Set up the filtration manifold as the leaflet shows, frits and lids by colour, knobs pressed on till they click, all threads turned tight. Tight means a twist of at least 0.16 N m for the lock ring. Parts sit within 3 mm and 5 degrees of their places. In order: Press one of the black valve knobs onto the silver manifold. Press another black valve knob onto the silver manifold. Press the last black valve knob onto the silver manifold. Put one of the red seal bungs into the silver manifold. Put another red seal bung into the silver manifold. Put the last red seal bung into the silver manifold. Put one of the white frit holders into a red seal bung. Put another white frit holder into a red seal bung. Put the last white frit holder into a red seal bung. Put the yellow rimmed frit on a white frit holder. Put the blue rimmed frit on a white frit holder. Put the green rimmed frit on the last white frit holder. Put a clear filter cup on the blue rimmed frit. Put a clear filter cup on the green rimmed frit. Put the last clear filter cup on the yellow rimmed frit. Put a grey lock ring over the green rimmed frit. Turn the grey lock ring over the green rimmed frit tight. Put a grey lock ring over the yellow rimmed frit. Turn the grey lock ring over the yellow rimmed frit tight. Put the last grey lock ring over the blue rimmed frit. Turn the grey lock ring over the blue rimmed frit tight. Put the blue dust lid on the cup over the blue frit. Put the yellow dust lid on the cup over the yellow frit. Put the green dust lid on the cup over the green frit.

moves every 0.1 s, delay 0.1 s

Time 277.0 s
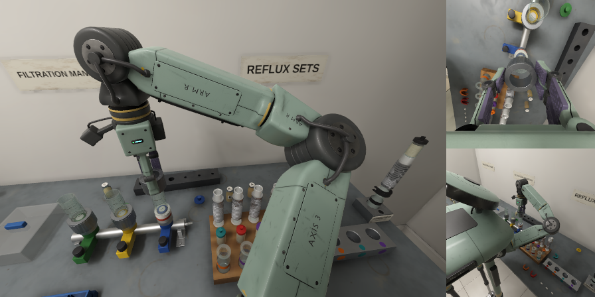C534 R460569321500600500462500592051e543542312

hold
hold
R500510501
R499520501
R499530501
R500533501
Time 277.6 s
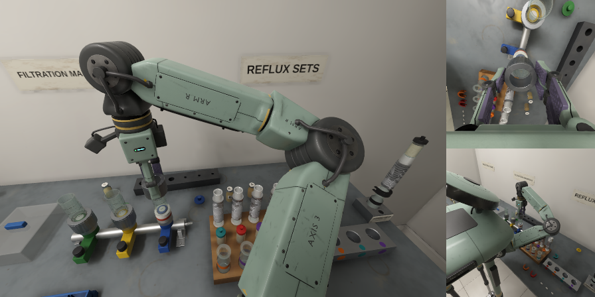C534 R460574322500600501462500592051e544544313

R500535500
R500535500
R500531500
R500525500
R501519500
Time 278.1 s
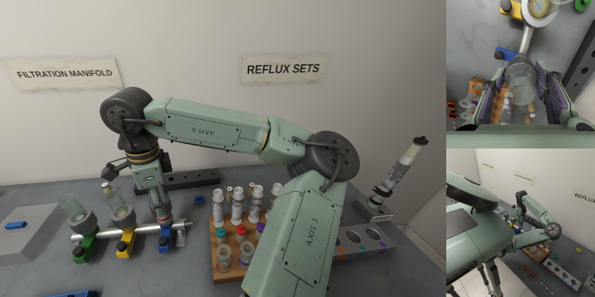C534 R460591322500600500462500592051e547552315

R500514500
R500507500
hold
hold
R500502500499522500500
R500502500499544500500
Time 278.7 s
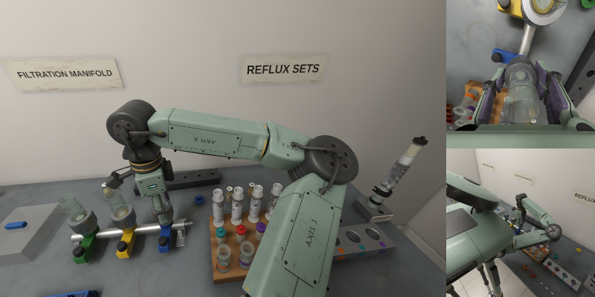C533 R460596322500600501462499592051e548555316

R500502500500555500500
R500502500500557500500e501485492
R500501500500557500500e500501501
R500501500500557500500e500501501
R500501500500558500500e500500500
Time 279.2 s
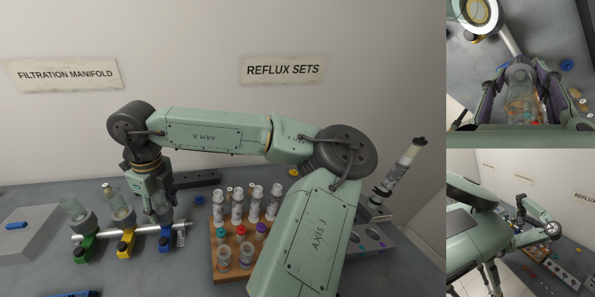C533 R460596322500600500548500588051e549547311

R500501500500557500500e500503502
R500501500500558500500e500500500
R500501500500557500500e501499499
R500501500500557501500e501503501
R500501500500557501500e501501500
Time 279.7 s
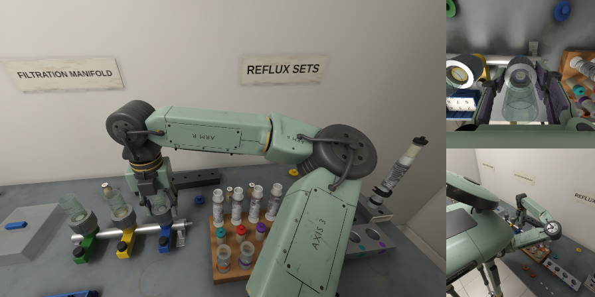C533 R460596322500600500600500506051e549547311

R500501500500556501500e501499498
R500501500500556501500e501501499
R500501500500556501500e501496496
R500501500500553500500
R500500500500535500500e500486491
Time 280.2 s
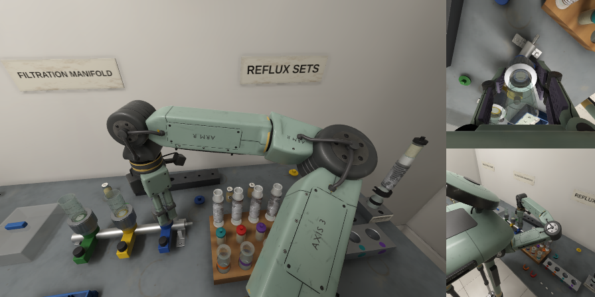C534 R460596322500600500558500418051e549546311

R500500500501513500510
R500500500500502500509
hold
R499499500500500500500
R499500500501496500500
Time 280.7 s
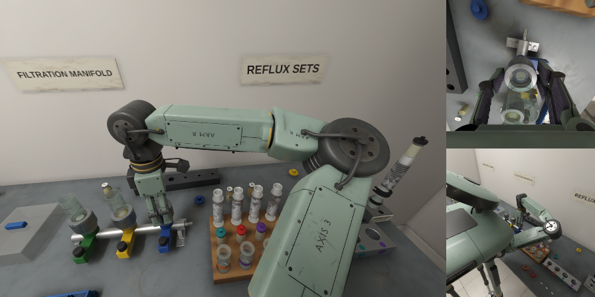C533 R460596322500600499530500405060e549543309

R500500500501478500500
R500500500500459500500
R500500500500447500500e498530518
R500500500500446500500
R500500500500445500500e496521512
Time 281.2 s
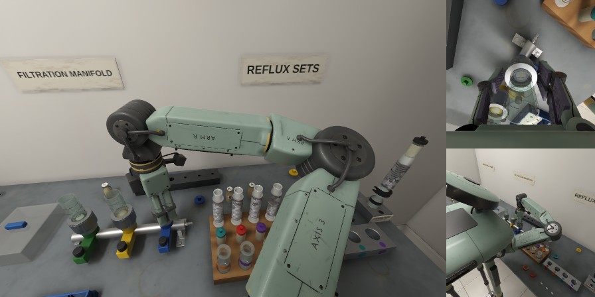C534 R460596322500600500571500429060e549550313

R500500500500446499500e497510506
R500500500500445500500e498501501
R500500500500446500500e500500500
R500500500500446500500e500499500
R500500500500444500500e499499500
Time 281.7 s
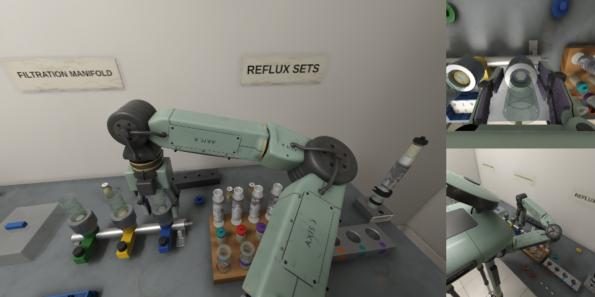C534 R460596322500600500598500518060e548555316

R500500500500445500500e500500500
R501500500500446500500e501499499
R500500500500446500500e500500500
R500500500500446500500e500500500
R500500500500446500500e500500500
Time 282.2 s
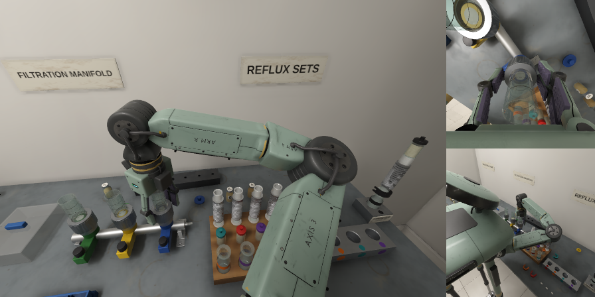C534 R460596322500600500539500592060e548555316

R500500500500445500500e500502501
R500500500500445500500e501499499
R500500500500445500500e500500500
R500500500500445500500e500500500
R500500500500445500500e500500500
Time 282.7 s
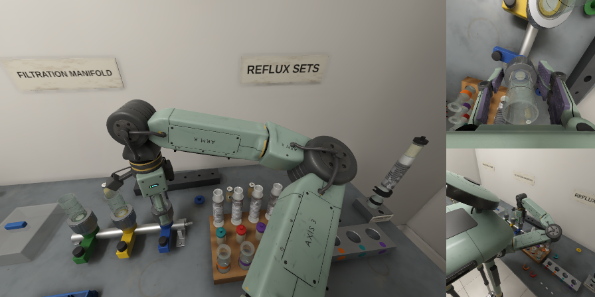C534 R460596322500600500446500584060e548555316

R500500500500446500500e500502501
R500500500500446500500e501498499
R500501500500446500500e500500500
R500500500500446500500e500500500
R500500500500446500500e500500500
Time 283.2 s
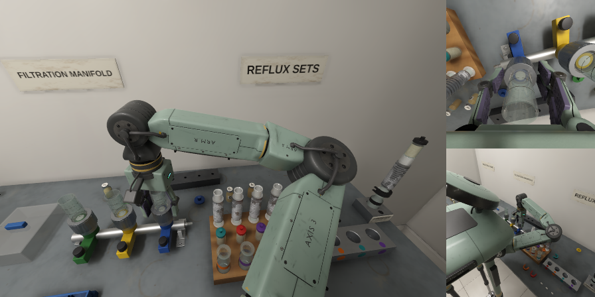C533 R460596322500600500400500502060e548556316

R500500500500445500500e499501501
R500500500500445500500e500498499
R500500500500448500500e499504502
R500500500500467500500
hold
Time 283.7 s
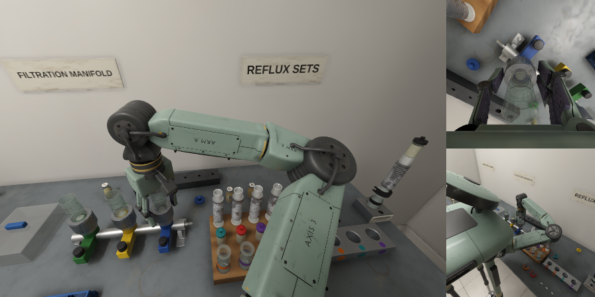C533 R460596322500600500441500419060e548556317

R500500500500498500500
hold
R500500500500500500478
hold
hold
hold
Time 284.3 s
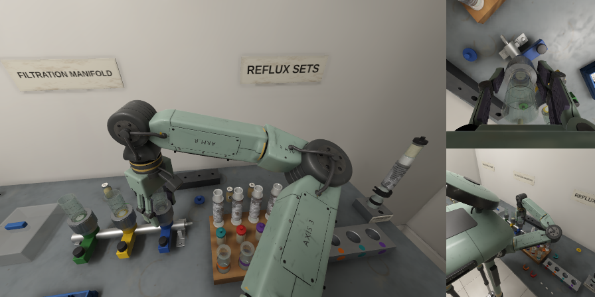C534 R460596322500600500450500413055e547558317

hold
hold
hold
hold
R500500500500512500500
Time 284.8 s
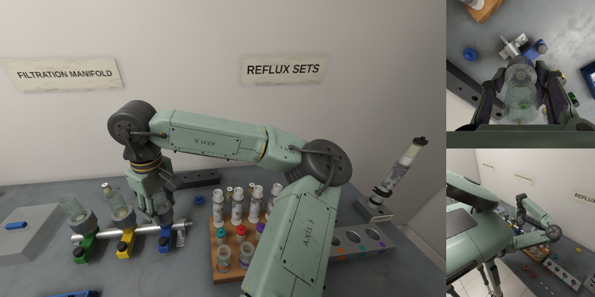C534 R460596322500600500450500413051e547558317

R500500500500533500500
R500500500500548500500e504473485
R500500500500553500500
R500500500500555500500e502481489
R500500500500555500500e500496498
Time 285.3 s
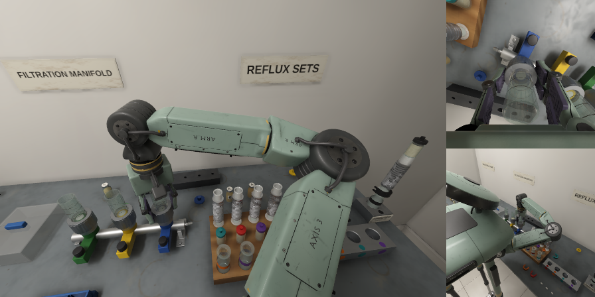C533 R460596322500600500411500455051e549548312

R500500500500554500500e500499500
R500500500500554500500e500501501
R499500500500554500500e500496498
R499500500500554500500e500500500
R499500500500555500500e500504502
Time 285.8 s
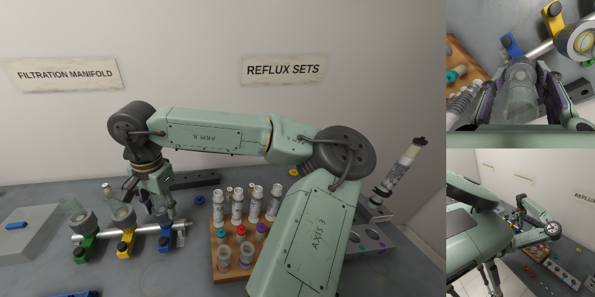C534 R460596322500600500413500548051e549547311

R499500500500554500500e500501501
R499500500500555500500e500499500
R499500500500555500500e500499500
R499500500500555500500e500500500
R499500500500555500500e500503502
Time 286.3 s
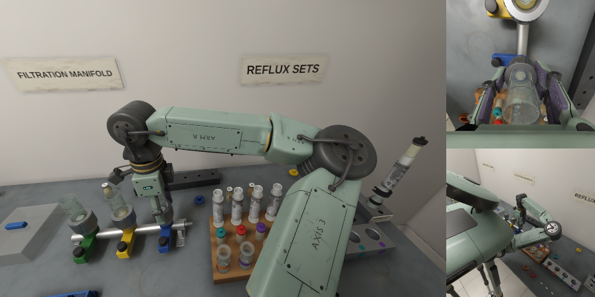C533 R460596322500600500491500600051e549547311

R499500500500554500500e500502501
R500500500500554500500e500498499
R500500500500555500500e500499500
R500500500500554500500e500497498
R500500500500554500500e500499499
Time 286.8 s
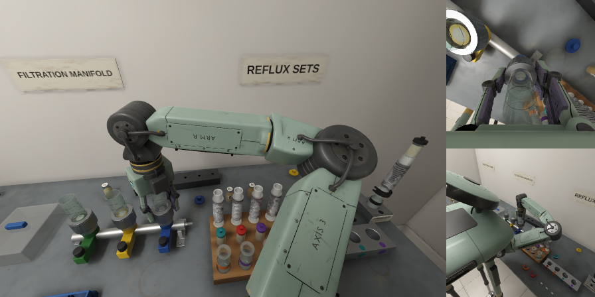C533 R460596322500600500578500563051e549547311

R500500500500556500500e500504502
R500500500500555500500e500501501
R500500500500555500500e500500500
R500500500500554500500e500498499
R500500500500555500500e500497498
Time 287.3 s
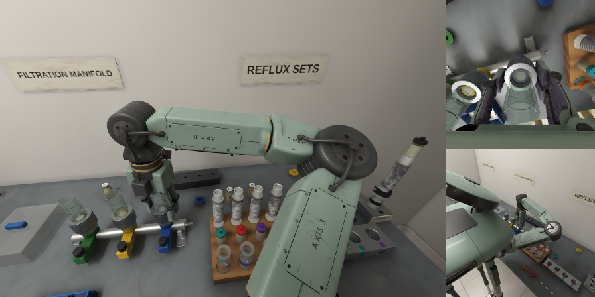C534 R460596322500600500596500472051e549547311

R500500500500555500500e500499499
R500500500500555500500e500495497
R500500500500542500500
R500500500500522500500
hold
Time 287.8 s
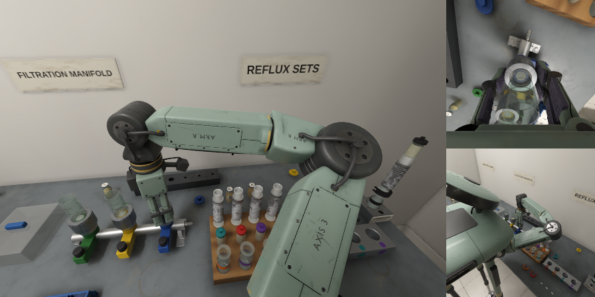C534 R460597322500600500535500406051e549544310

hold
hold
R500500500500500500510
R500500500500500500509
hold
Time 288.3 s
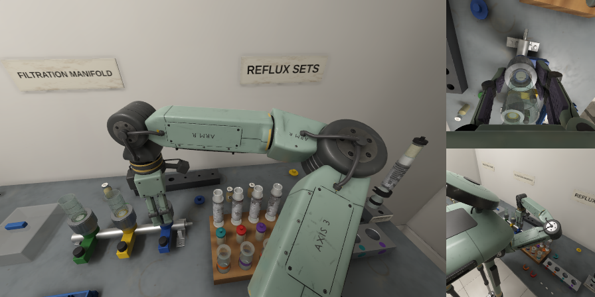C534 R460597322500600500530500405054e549543309

hold
R500500500500496500500
R500500500500478500500
R500500500500459500500e498524515
R500500500500448500500
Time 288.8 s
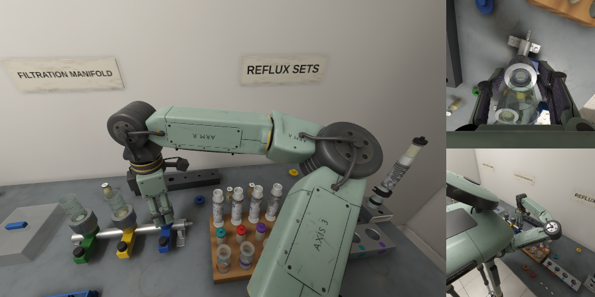C533 R460596322500600500549500413060e549545310

R500500500500446500500
R500500500500446500500e497515508
R500500500500445500500e498507504
R500500500501446500500e499500500
R500500500501446500500e500498499
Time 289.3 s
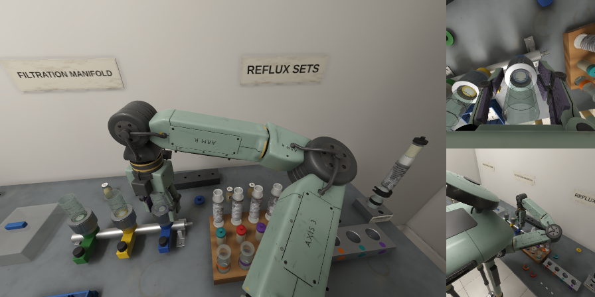C534 R460596322500600500599500490060e548556316

R500500500500445500500e499501501
R500500500500446500500e500500500
R500500500500446500500e500501500
R501500500500446500500e500499499
R500500500500445500500e500498499
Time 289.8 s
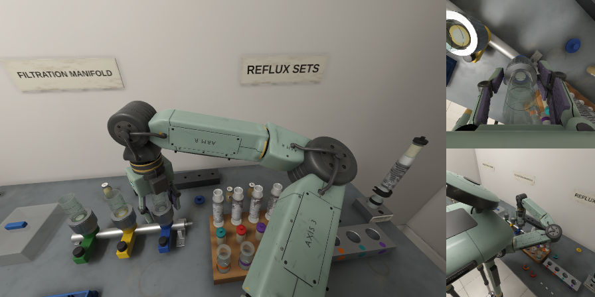C533 R460596322500600500564500577060e548555316

R500500500500445500500e499501501
R500500500500446500500e500499500
R500500500500446500500e500501501
R500500500500446500500e500500500
R500500500500445500500e500499499
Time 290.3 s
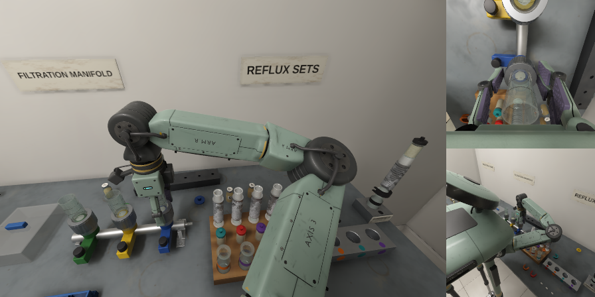C533 R460597322500600500472500596060e548556316

R500500500500446500500e500501500
R500500500500446500500e501498499
R500500500500445500500e500501501
R500500500501445500500e500500500
R500500500500446500500e500500500
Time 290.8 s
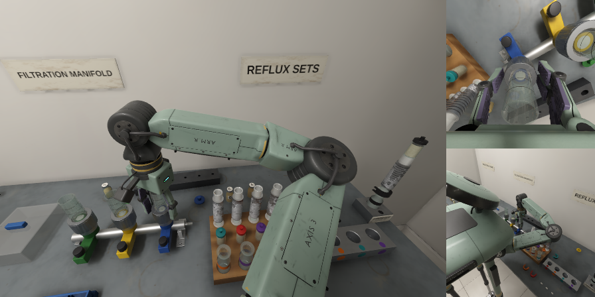C533 R460596322500600500405500531060e548556316

R500500500500446500500e500502501
R500500500500445500500e500498499
R500501500500446500500e500500500
R500500500500445500500e500500500
R500500500500449500500
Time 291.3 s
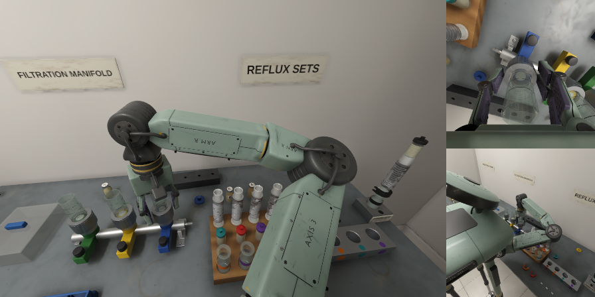C533 R460596322500600500421500439060e548556316

R500500500500467500500e498508504
hold
hold
hold
R500500500500500500478
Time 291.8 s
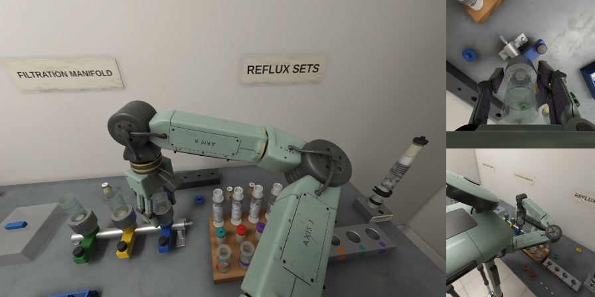C533 R460596322500600500450500413060e547558317

hold
hold
hold
hold
hold
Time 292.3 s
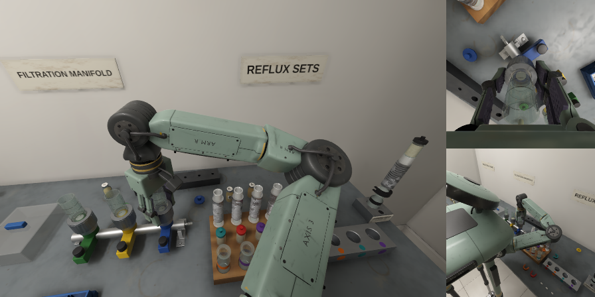C534 R460596322500600500450500413051e547558317

hold
hold
R500500499500512500500
R500500499500532500500
R500500499500548500500
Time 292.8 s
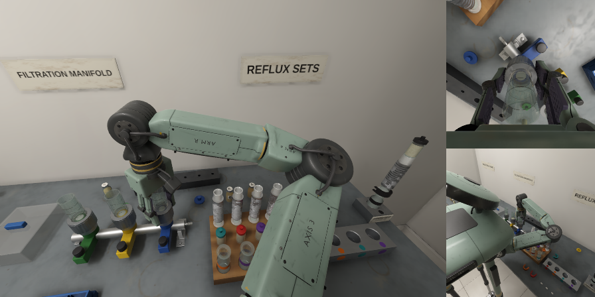C534 R460596322500600500441500419051e547557317

R500500499500555500500
R500500500500556500500e502482490
R500500500500554500500e501488493
R499500500500555500500e500496498
R499500500500555500500e500498499
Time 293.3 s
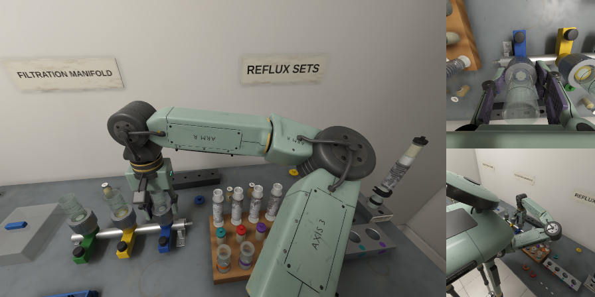C534 R460596322500600500400500502051e549548312

R499500500500555500500e500499500
R499500500500554500500e500502502
R499500500500555500500e500502502
R499500500500554500500e500498499
R499500500500555500500e500500500
